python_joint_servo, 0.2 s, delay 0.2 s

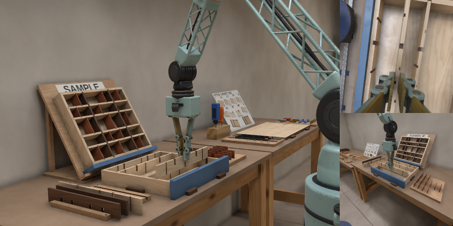R joints 18 37 112 0 31 -110, 705 -223 109, 0 0 -100, 100 3 0, 8. Torso joints 149. Camera -177 1108 477, 58 -81 -12, -82 -58 -2
arm.servo_j([0.319, 0.649, 1.951, -0.004, 0.538, -1.915])
arm.gripper.move(0.008)
torso.move(0.149)

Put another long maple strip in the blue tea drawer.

arm.servo_j([0.319, 0.657, 1.953, -0.003, 0.526, -1.914])
arm.gripper.move(0.000)
